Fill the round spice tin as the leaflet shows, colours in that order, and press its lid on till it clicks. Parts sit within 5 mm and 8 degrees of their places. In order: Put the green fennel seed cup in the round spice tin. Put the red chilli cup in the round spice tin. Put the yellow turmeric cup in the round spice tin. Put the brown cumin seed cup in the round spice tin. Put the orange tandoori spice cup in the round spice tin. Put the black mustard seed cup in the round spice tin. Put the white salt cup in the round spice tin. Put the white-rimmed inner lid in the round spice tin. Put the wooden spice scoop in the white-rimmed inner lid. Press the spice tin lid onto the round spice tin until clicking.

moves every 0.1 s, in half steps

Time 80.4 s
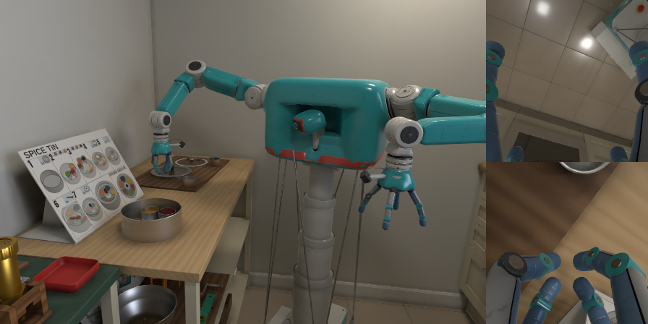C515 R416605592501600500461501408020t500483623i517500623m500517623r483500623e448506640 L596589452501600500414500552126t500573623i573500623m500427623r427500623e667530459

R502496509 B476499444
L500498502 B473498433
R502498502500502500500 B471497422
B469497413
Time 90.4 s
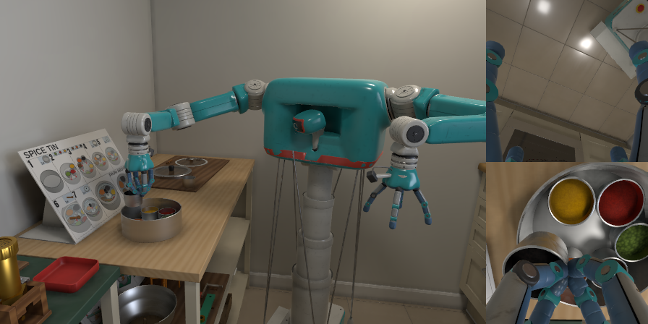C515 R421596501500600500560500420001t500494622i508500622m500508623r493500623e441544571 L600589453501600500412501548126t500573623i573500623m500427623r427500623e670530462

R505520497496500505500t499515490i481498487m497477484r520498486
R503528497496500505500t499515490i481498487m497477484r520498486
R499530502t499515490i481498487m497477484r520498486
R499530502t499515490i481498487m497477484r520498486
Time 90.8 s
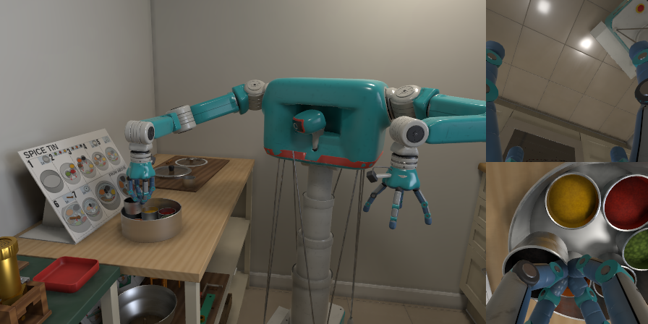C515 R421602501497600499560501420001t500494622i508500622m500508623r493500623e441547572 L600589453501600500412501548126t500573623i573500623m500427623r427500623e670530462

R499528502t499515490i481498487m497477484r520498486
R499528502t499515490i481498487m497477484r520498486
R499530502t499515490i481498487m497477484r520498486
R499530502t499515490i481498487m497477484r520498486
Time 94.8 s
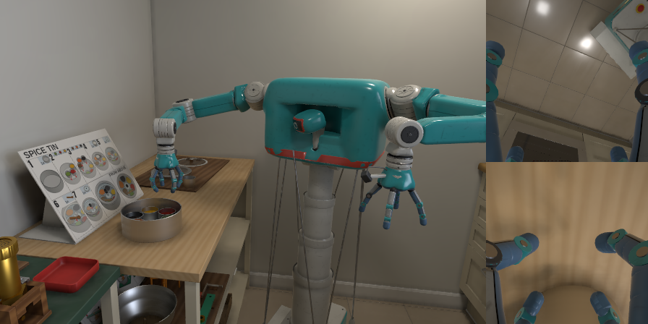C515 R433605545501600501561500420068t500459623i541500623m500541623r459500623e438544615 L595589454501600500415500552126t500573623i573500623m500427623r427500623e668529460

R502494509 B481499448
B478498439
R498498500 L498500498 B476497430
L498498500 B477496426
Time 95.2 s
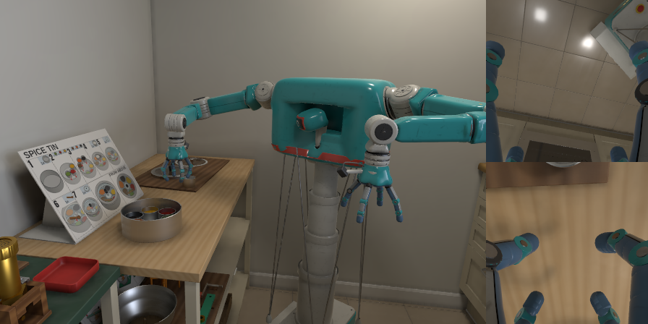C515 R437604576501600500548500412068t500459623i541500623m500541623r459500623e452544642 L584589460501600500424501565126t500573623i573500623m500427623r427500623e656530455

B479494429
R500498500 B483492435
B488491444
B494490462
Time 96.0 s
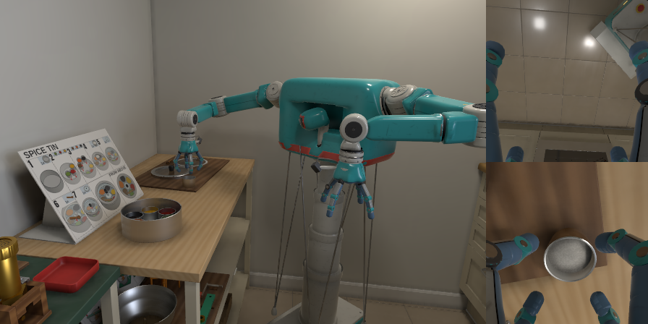C515 R442604601501600500534500406068t500459623i541500623m500541623r459500623e471544668 L571589465501600500434501575126t500573623i573500623m500427623r427500623e640530449

hold
hold
hold
R500508492 B500500500
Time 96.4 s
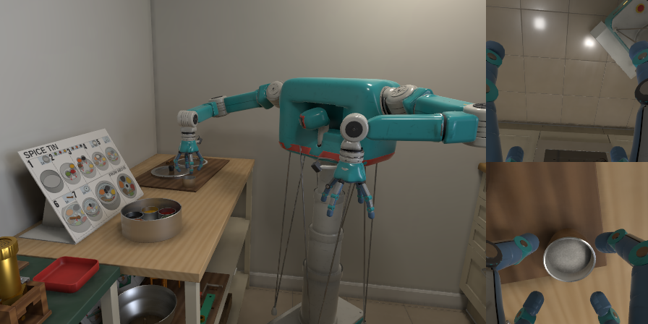C515 R443605601501600500534500406068t500459623i541500623m500541623r459500623e471544668 L571589465501600500434501575126t500573623i573500623m500427623r427500623e640529449

R499518486
R500526490
R500528496
R500524500
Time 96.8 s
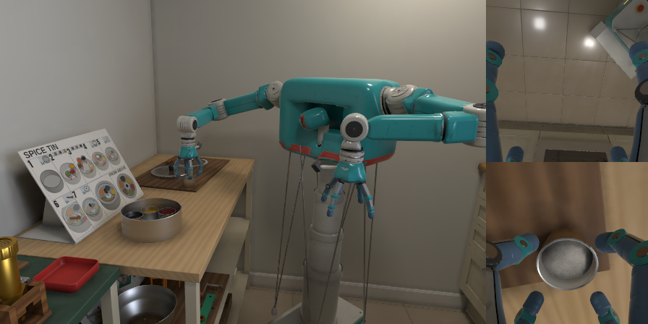C515 R442611599501600500534500406068t500459623i541500623m500541623r459500623e471548666 L571589465501600500434501575126t500573623i573500623m500427623r427500623e640529449

R502516502
R502508502
hold
hold
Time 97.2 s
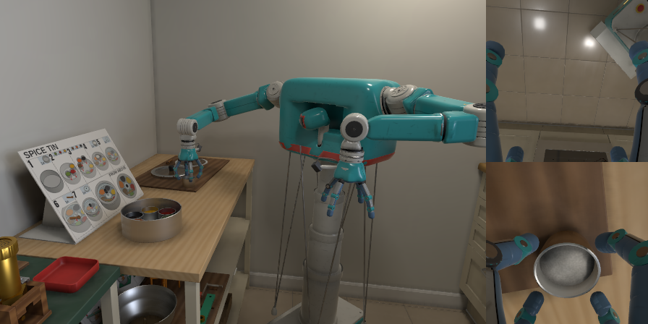C515 R442613599501600500534500406068t500459623i541500623m500541623r459500623e471549665 L571589465501600500434501575126t500573623i573500623m500427623r427500623e640529449

Rt500504500i496500500m500496500r504500500
Rt500505500i495500500m500495500r505500500
Rt500505500i495500500r505500500
Rt500505500i495500500m500495500r505500500
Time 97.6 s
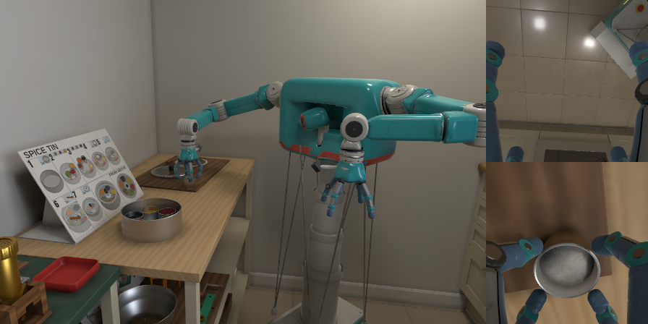C515 R442613599501600500534500406059t500464623i536500623m500537623r463500623e471549665 L571589465501600500434501575126t500573623i573500623m500427623r427500623e640529449

Rt500505500i495500500m500495500r505500500
Rt500505500i495500500m500495500r505500500
Rt500500499i499500500m500500501r505500500
Rt500503499i495500499m500495499r505500499
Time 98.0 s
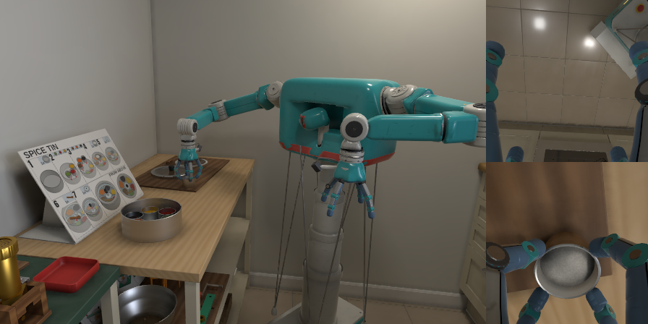C515 R442612599501600500534500406055t500466623i534500624m500535624r466500624e471549665 L571589465501600500434501575126t500573623i573500623m500427623r427500623e640529449

Rt500507498i489500497m500490497r510500497
Rt500511497i484500495m500485495r514500495
Rm500486496
Ri486500496r513500496
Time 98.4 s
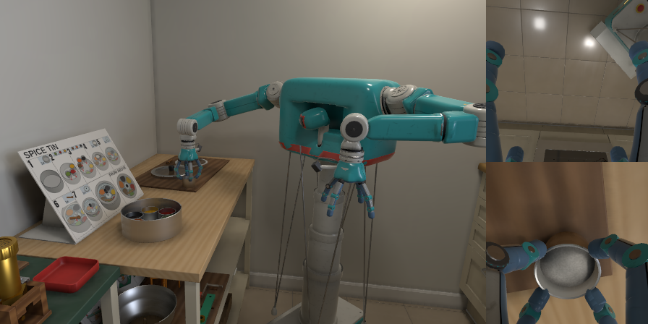C515 R442613599501600500534500406052t500467623i533500623m500533623r467500623e471549665 L571589465501600500434501575126t500573623i573500623m500427623r427500623e640529449

hold
hold
R500482500
R500466500
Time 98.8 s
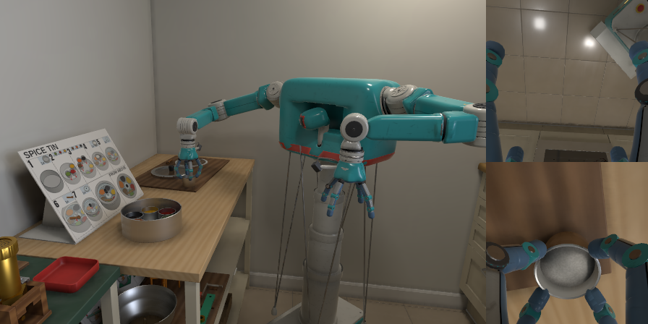C515 R442611599501600500534500406052t500467623i533500623m500533623r467500623e471548665 L571589465501600500434501575126t500573623i573500623m500427623r427500623e640529449

R500446500
R502430502
R502420502
R502420500
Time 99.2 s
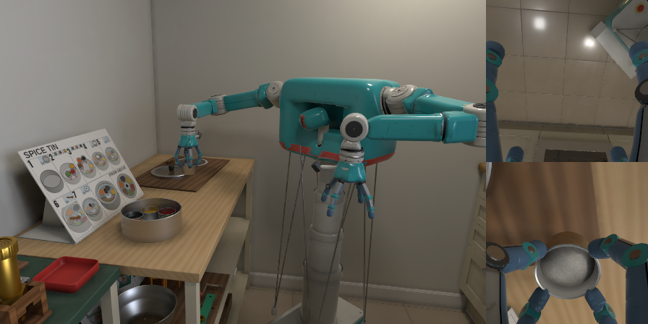C515 R442596599501600500534500406052t500467623i533500623m500533623r467500623e470542667 L571589465501600500434501575126t500573623i573500623m500427623r427500623e640529449

R500434500
R502452500
R502472502
hold
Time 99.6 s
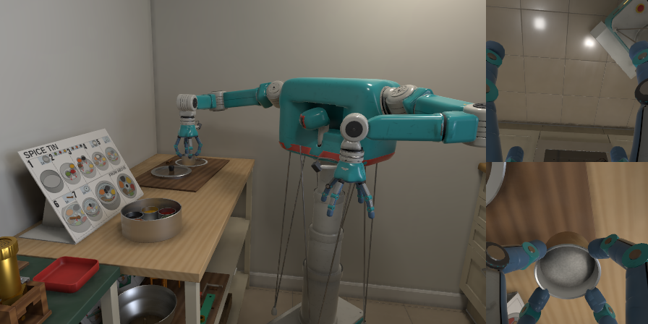C515 R443588599501600500534500406052t500467623i533500623m500533623r467500623e469537667 L571589465501600500434501575126t500573623i573500623m500427623r427500623e640529449

hold
R500498500
hold
hold
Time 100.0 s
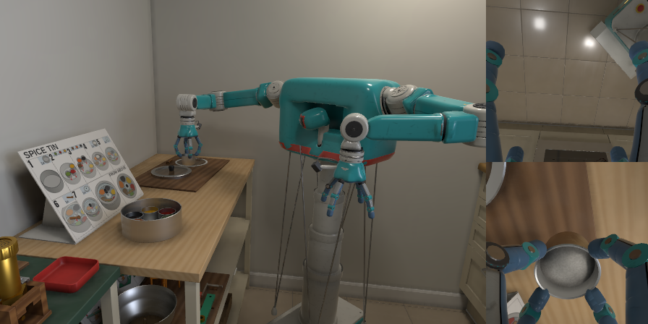C515 R442588599501600500534500406052t500467623i533500623m500533623r467500623e469537667 L571589465501600500434501575126t500573623i573500623m500427623r427500623e640529449

B502500504
B508500517
B516501536
R498498494 L500500496 B523501554
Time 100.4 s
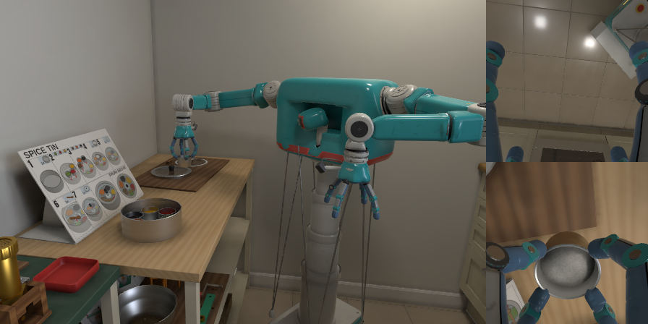C515 R438588588501600500539499408052t500467623i533500623m500533623r467500623e463537660 L574588461501600500430501572126t500573623i573500623m500427623r427500623e643529449

L502500496 B527502566
R500498498 B529504571
B528506563
B524508545
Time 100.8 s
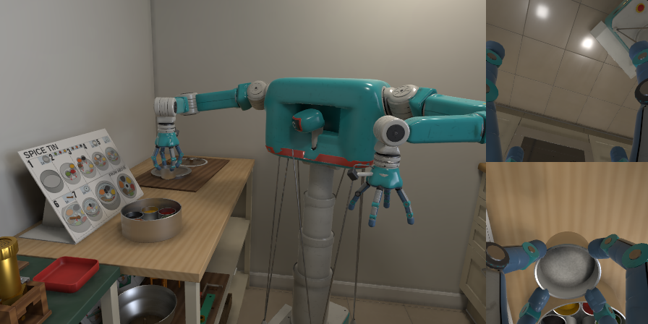C515 R431588547501600500558500419052t500467623i533500623m500533623r467500623e440538624 L591589453501600500416501555126t500573623i573500623m500427623r427500623e661529456

B518510523
R500496506 B510511501
R499496510 L498496506
hold
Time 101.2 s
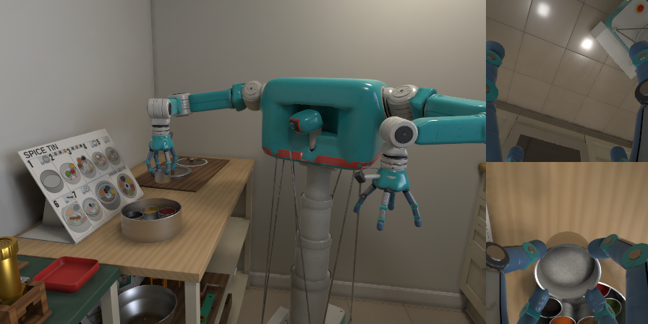C515 R429588540501600500560500420052t500467623i533500623m500533623r467500623e434537612 L592589451501600500415500552126t500573623i573500623m500427623r427500623e663529456

R503496503
hold
hold
hold
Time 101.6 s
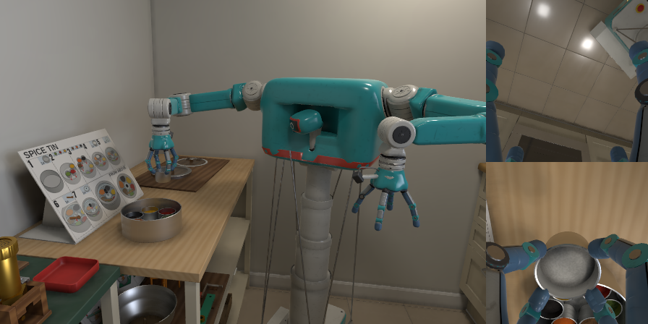C515 R429588541501600500560500420052t500467623i533500623m500533623r467500623e435537614 L591589450501600500415501553126t500573623i573500623m500427623r427500623e662529455

hold
hold
R501498482 B500500500
R501498459i486499496m501487497
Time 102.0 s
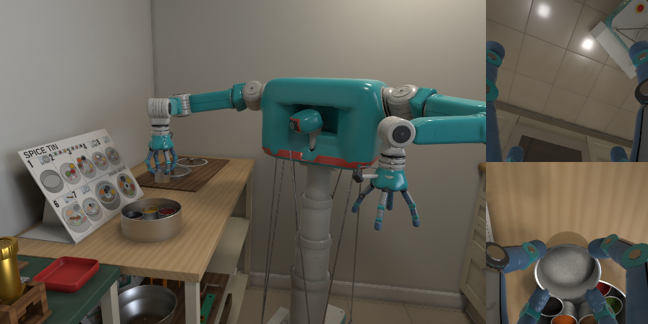C515 R429588539501600500560500420052t500467623i533500623m500533623r467500623e434538612 L591589450501600500415501553126t500573623i573500623m500427623r427500623e662530454

R499500432t500509498i486499496m501487497
R503498416i486499496m501487497
R505496408i486499496m501487496r513499496
R503498402i486499496m501487496r513499496
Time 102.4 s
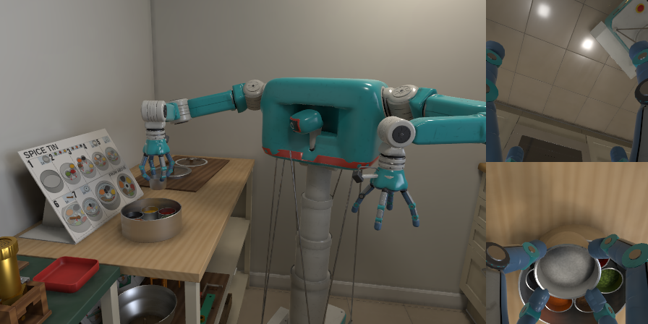C515 R429588520501600500560500420052t500467623i533500623m500533623r467500623e435543594 L591589450501600500415501553126t500573623i573500623m500427623r427500623e662530455

R502506399i486499496m501487496r513499496
R502512405i486499496m501487497r513499497 L502498501
R503518426i486499496m502487497r513499497
R501520449i486499496m502487496r513499496
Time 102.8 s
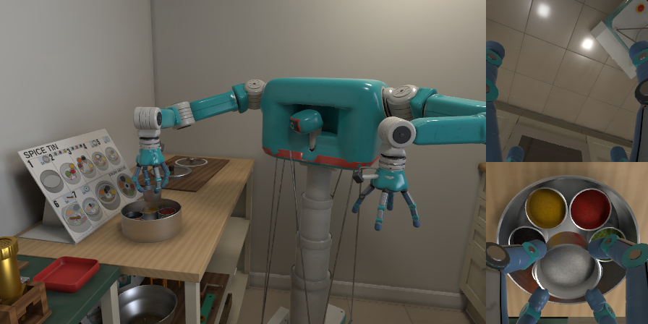C515 R430592501501600501560500420052t500467623i533500623m500533623r467500623e440544574 L591589450501600500415501553126t500573623i573500623m500427623r427500623e662529455

R500514475i486499496m502487496r513499496
Ri486499496m502487496r513499496
R501498502i486499496m502487496r513499496
R501496502i486499496m502487496r513499496
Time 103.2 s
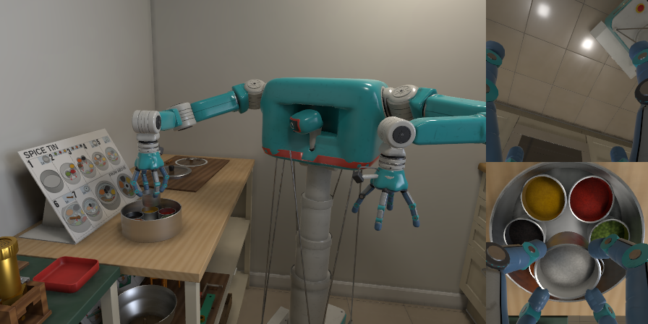C515 R429593499501600500560500420052t500467623i533500623m500533623r467500623e442545571 L591589450501600500415501553126t500573623i573500623m500427623r427500623e662529455

R502498501i486499496m502487496r513499496
R502512501i486499496m502487496r513499496
R502528501499500502500i486499496m502487496r513499496
R500536500i486499496m502487496r513499496
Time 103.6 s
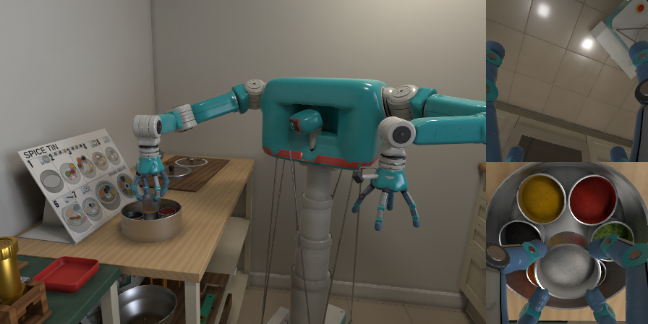C515 R430598499500600500560500420052t500467623i533500623m500533623r467500623e442546571 L591589450501600500415501553126t500573623i573500623m500427623r427500623e662529455

R500534500i486499496m502487496r513499496
R501536502502500501500i486499496m502487496r513499496
R501536502i486499496m502487496r513499496
R501534502i486499496m502487496r513499496
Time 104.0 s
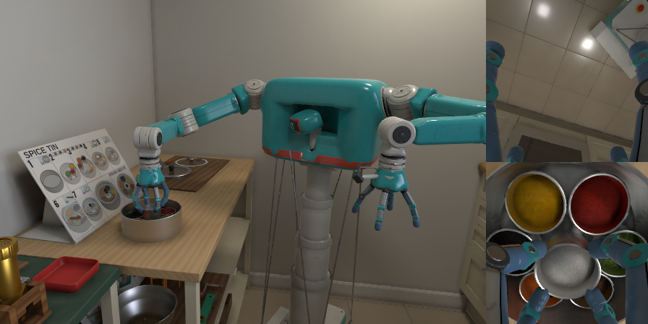C515 R430606499500600501560501420052t500467623i533500623m500533623r467500623e444550570 L591589450501600500415501553126t500573623i573500623m500427623r427500623e662529455

R499530502i486499496m502487496r513499496
R499526502i486499496m502487497r513499497
R501518502i486499496m502487497r513499497
R501508502i486499495m502487496r513499496
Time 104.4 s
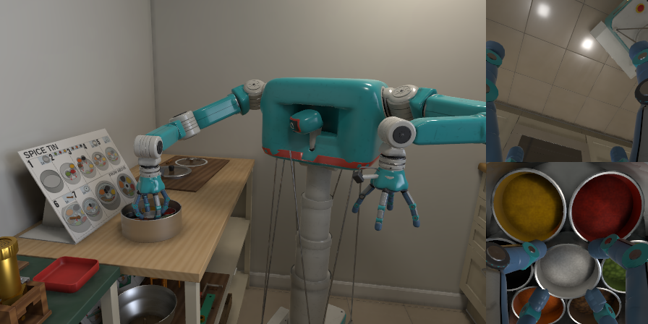C515 R430612499500600501560501420052t500467623i533500623m500533623r467500623e445553569 L591589450501600500415501553126t500573623i573500623m500427623r427500623e662529455

Ri486499496m502487496r513499496
Ri486499496m502487496r513499496
Ri486499496m502487496r513499496
Rt500507498i489499497m502490497r510499497
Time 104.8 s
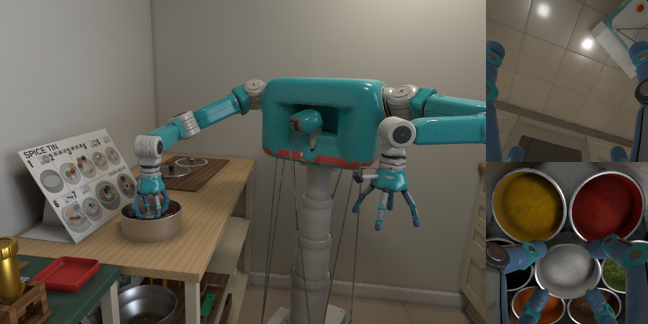C515 R430612499500600501560501420052t500467623i533500623m500533622r467500623e445553569 L591589450501600500415501553126t500573623i573500623m500427623r427500623e662529455

Rt500502499i496500499m501497499r503500499
Rt500499500i501500500m500501500r499500500
Rt500498500i502500500m500502500r498500500
Rt500497500i503500500m500503500r497500500
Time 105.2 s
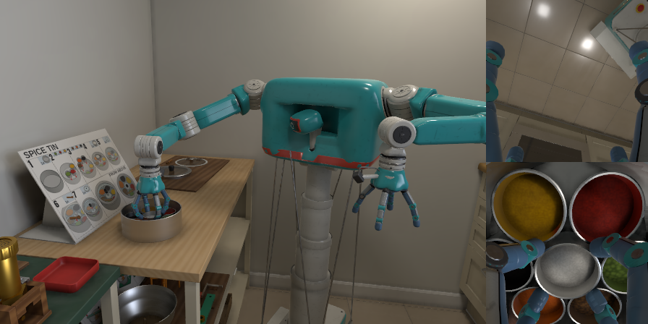C515 R430612499500600501560501420056t500465623i535500623m500535622r466500623e445553569 L591589450501600500415501553126t500573623i573500623m500427623r427500623e662529455

hold
hold
Ri502500500m500502501r498500501
Rm500502501
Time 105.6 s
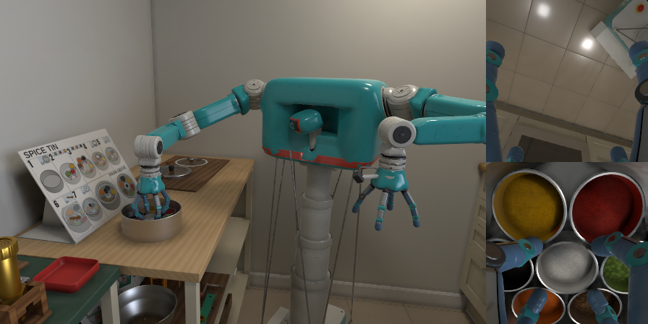C515 R429612499500600501560501420059t500463623i537500623m500536622r464500623e445553569 L591589450501600500415501553126t500573623i573500623m500427623r427500623e662529455

Ri501500500r498500501
Ri499500500m500502500
R501494502i499500500m500502500r498500500
R501472502
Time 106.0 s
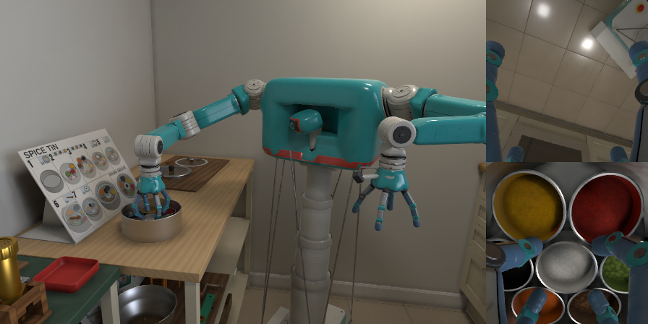C515 R430611499500600501560501420061t500463623i537500623m500538623r463500623e445553570 L591589450501600500415501553126t500573623i573500623m500427623r427500623e662529455

R500446506t500504500i496500500m500497501r504500500
R504430524t500512500i488500500m500489500r512500500
R508432550m500488500r512500500
R511454577500502500500t500501500i498500500m500497500r503500500
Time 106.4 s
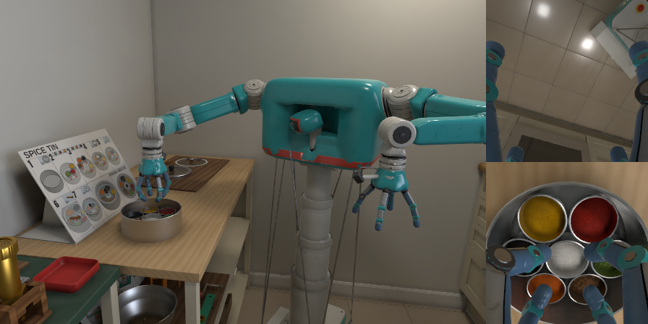C515 R430598506499600501560501420042t500474623i527500623m500529623r472500623e441548576 L591589450501600500415501553126t500573623i573500623m500427623r427500623e662529455

R516480597t500505498i492500498m500492498r508500497e470490598
R518496606t500501500i499500500m500499500r502500500
R516498605t500506499i494500498m500494498r507500498
R512498604501502498500t500507498i491500497m500491497r509500497
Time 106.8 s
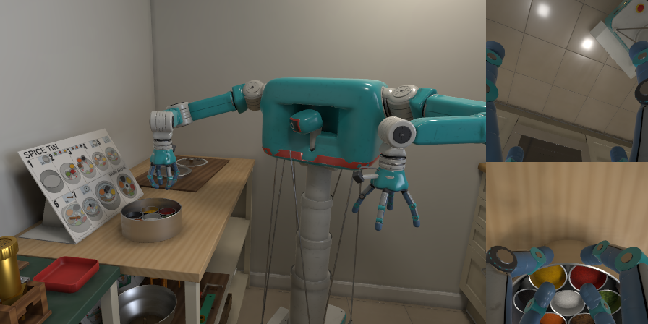C515 R434597528499600501559501419035t500476622i524500622m500525622r477500622e436546598 L591589450501600500415501553126t500573623i573500623m500427623r427500623e662530455

R505500605t500500501i500500501m500499501r500500501
R495500604t500500501i499500500m500499500r501500500
R487498604500502500500t500496501i505500502m500503502r495500502
R479498602t500498500i503500501m500502501
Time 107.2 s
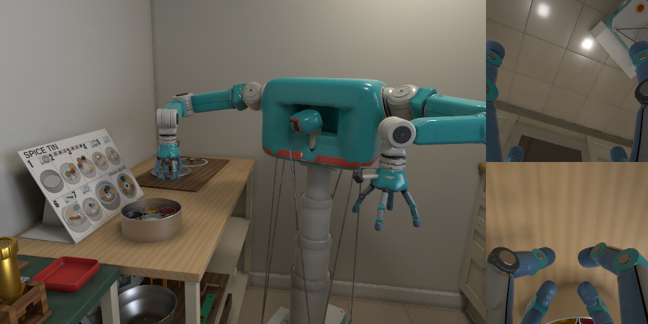C515 R433597548499600500558501418033t500477623i522500622m500523622r478500622e436538621 L591589450501600500415501553126t500573623i573500623m500427623r427500623e662529455

R472500600501502498500
R462500597
R456498596
R449498592500502500500
